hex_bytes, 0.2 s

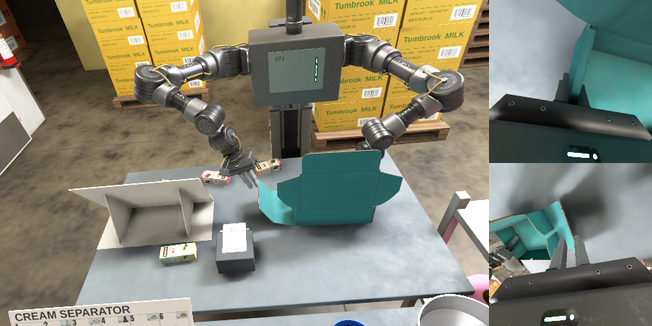R -40 764 811, 41 91 -12, -89 42 15, 15. L 368 880 782, 0 95 -32, -100 0 2, 9. Base. Camera 1685, -6 63 77, 100 9 0

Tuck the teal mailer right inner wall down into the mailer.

8298D48D78CF79870CDC28008047FD800800800FFF800800800
